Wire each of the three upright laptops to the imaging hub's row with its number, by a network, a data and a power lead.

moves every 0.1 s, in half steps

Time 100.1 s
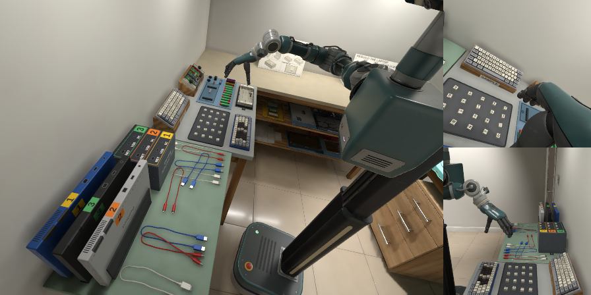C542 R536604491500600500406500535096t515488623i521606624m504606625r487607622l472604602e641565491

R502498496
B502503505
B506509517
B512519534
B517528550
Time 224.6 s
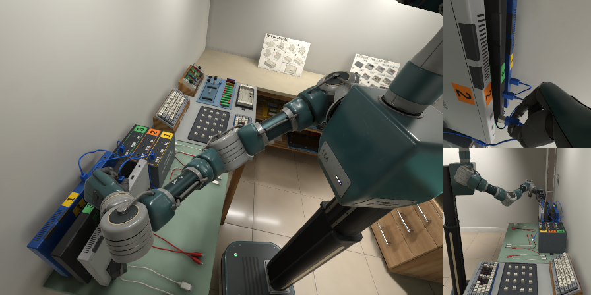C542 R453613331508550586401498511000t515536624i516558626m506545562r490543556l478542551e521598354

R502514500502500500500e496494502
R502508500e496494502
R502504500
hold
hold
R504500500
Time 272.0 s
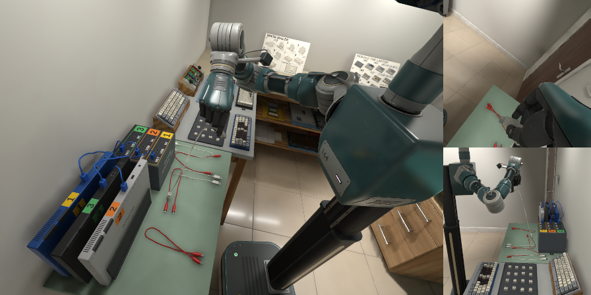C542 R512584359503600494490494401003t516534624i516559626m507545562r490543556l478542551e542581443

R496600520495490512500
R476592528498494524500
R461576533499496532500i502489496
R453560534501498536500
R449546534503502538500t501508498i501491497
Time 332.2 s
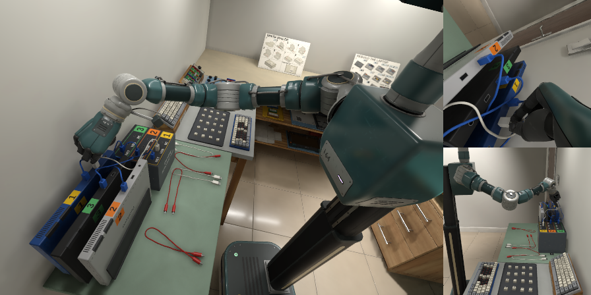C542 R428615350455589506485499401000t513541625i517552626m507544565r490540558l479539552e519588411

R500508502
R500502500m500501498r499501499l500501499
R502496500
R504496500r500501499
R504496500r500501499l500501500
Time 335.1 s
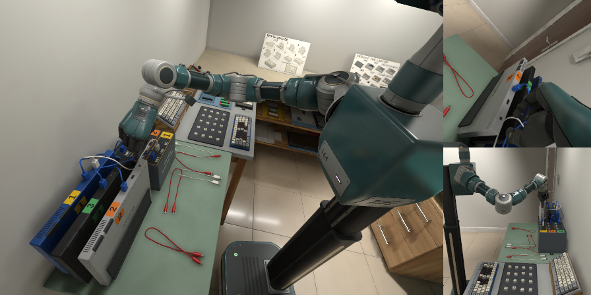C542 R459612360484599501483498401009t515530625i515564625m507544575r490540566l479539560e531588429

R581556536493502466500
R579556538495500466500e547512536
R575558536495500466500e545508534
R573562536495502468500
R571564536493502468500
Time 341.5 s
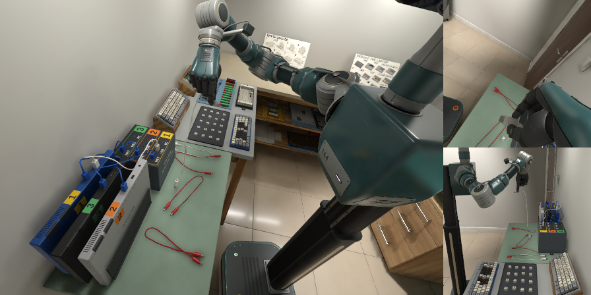C542 R504574387513599499483501401002t516535624i516559625m507545563r490543556l478541551e553570453

R486408497502498522500
R490422499501498516500
R494440498501498512500e477476490
R498468498t502515495i503486495r500501500e492484497
R500488498t501509497i501491497l500501500
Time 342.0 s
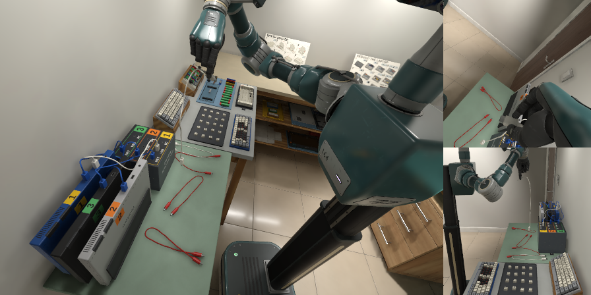C542 R501556387499600500485500401002t516535624i516559625m507545563r490543556l478541551e545564449

Rt501507498i501493498
hold
R504500496
hold
hold
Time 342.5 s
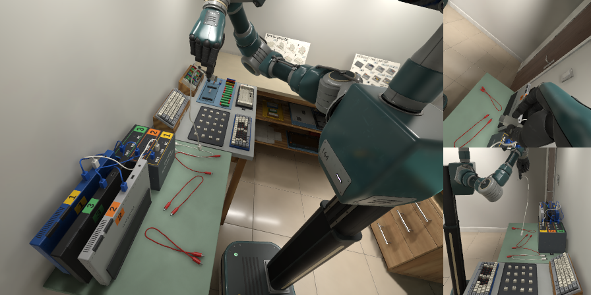C542 R501556387500600500485500401003t516534624i516560625m507545563r490543556l478542551e545564449

hold
hold
hold
hold
hold
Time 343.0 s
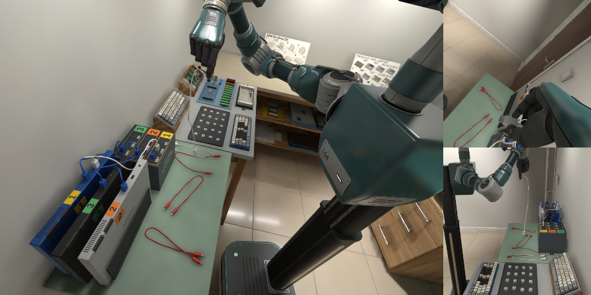C542 R501556387500600500485500401003t516534624i516560625m507545563r490543556l478542551e545564449

hold
hold
hold
hold
hold
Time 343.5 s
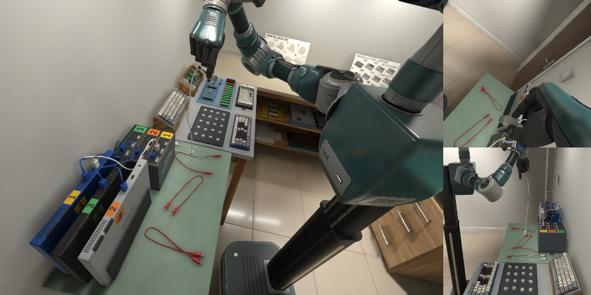C542 R501556387500600500485500401003t516534624i516560625m507545563r490543556l478542551e545564449

hold
hold
hold
hold
hold
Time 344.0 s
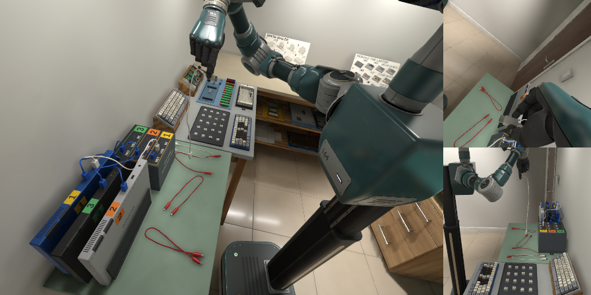C542 R501556387500600500485500401003t516534624i516560625m507545563r490543556l478542551e545564449

hold
hold
hold
hold
hold
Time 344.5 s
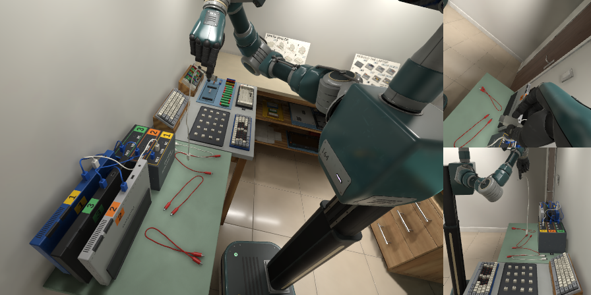C542 R501556387500600500485500401003t516534624i516560625m507545563r490543556l478542551e545564449

hold
hold
hold
hold
hold
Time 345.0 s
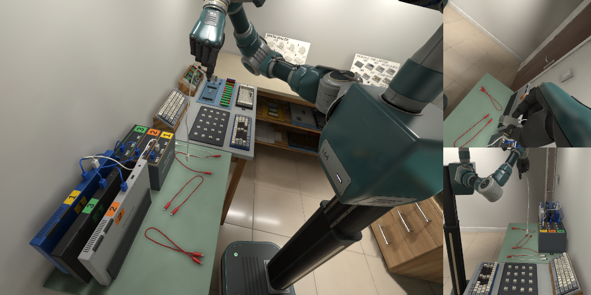C542 R501556387500600500485500401003t516534624i516560625m507545563r490543556l478542551e545564449

hold
hold
hold
hold
hold
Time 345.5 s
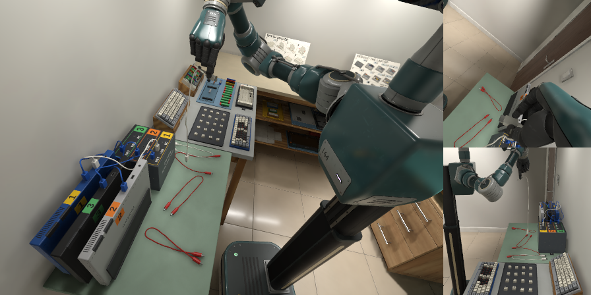C542 R501556387500600500485500401003t516534624i516560625m507545563r490543556l478542551e545564449

hold
hold
hold
hold
hold
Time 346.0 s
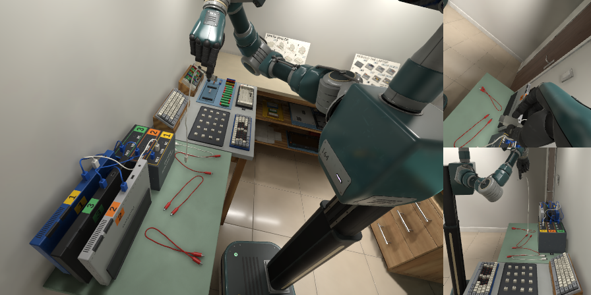C542 R501556387500600500485500401003t516534624i516560625m507545563r490543556l478542551e545564449

hold
hold
hold
hold
hold
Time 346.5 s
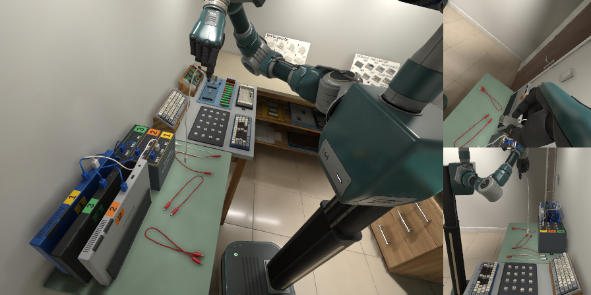C542 R501556387500600500485500401003t516534624i516560625m507545563r490543556l478542551e545564449

R504498494
R506498479502500502500
R509500461502500504500
R511504441500500504500
R512510429500500504500
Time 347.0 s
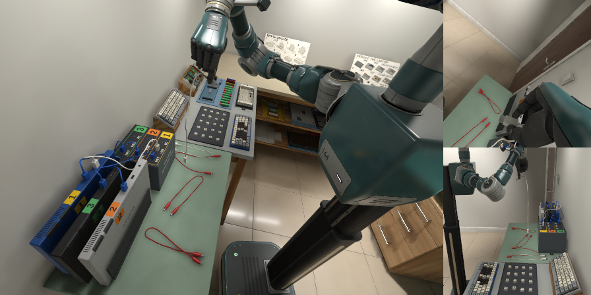C542 R502557378497600501485500401003t516534624i516560625m507545563r490543556l478542551e542564447

R513516415500500504500
R512522403500500506500
R513528393500500506500
R517532388501500508500t501508498i501491497
R519538392501500508500t501510497i501489496
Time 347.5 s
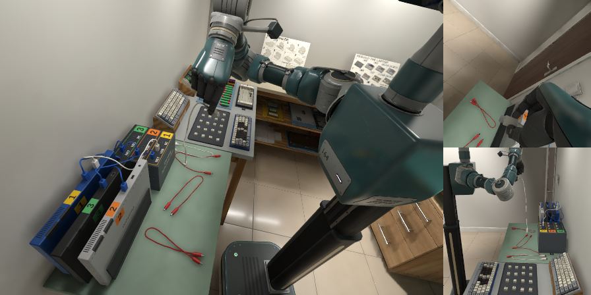C542 R504563355493600502485501401003t516534624i516560625m507545563r490543556l478542551e529566436

R520542398501498510500t501512496i502487496
R519546410503498514500t501515495i502486495
R518550422505500518500t502516494i503485494
R511556443508500519500t502518494i503483493
R501560464510500521500e493516487
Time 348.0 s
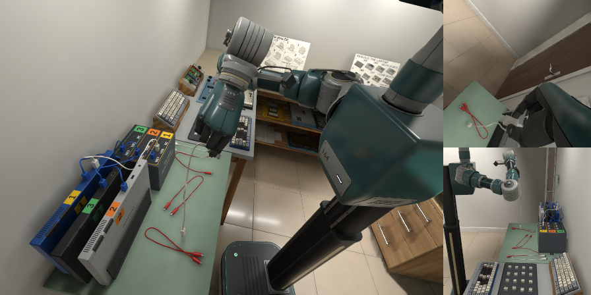C542 R507578332479597507485504401002t516535624i516559625m507545563r490543556l478542551e520570423

R485564491514498523500t501517494
R471566512518498525500
R456568530522496526500t501514495i503485495
R447568540524496526500t501516494i503484494
R437564545522494526500t502517494i503483493
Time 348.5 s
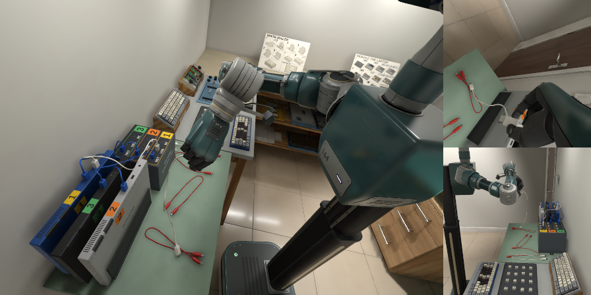C542 R495595339457587524485519403002t516535624i517559625m507545563r490543556l478542551e523575426

R433558544520492526500
R429550538518492527500
R426544530516494525500
R424538522508494525500
R425532516498494526500
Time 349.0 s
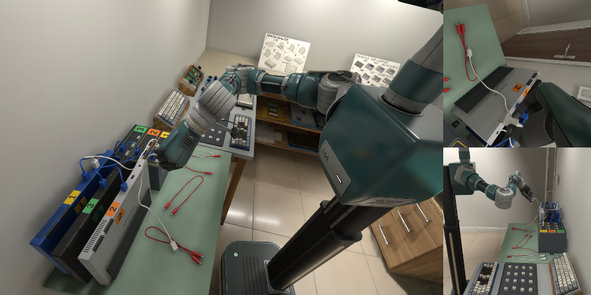C542 R474607348438572531485528405002t516535624i516559625m507545563r490543556l478542551e529579432

R429524510488494527500
R432518504482494526500
R436514499482496522500
R440512497481498516500
R445508494481500512500
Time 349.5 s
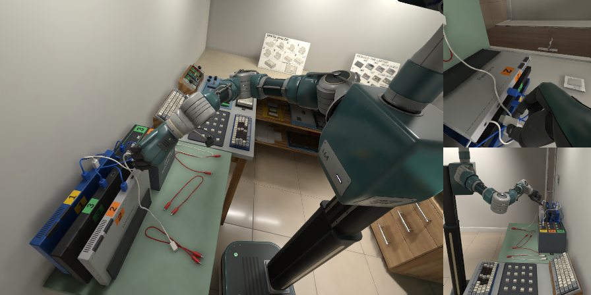C542 R456611349425563519485511402002t516535624i516559625m507545563r490543556l478542551e534585434

R451506494483500509500t501514495i502485494
R457506493483500509500t500509497i500491497
R461504493485500507500t500507498i500493498
R476504496490500503500i501493498
Rt500508498
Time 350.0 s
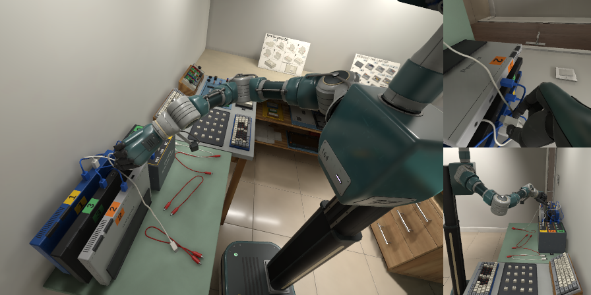C542 R446613348421561511484498401004t516534624i516559625m507545563r490543556l478542551e535588432

R502498498
R504498498500500502500
hold
hold
R504504520
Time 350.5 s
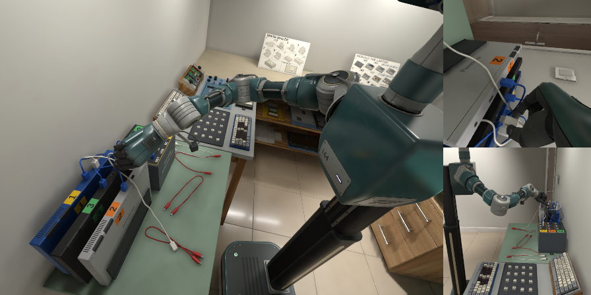C542 R446612348421560511485498401003t516534624i516560625m507545563r490543556l478542551e535589432

R503510538502498500500
R500512530
R494508504502498500500
R489506485500496500500
R487502483
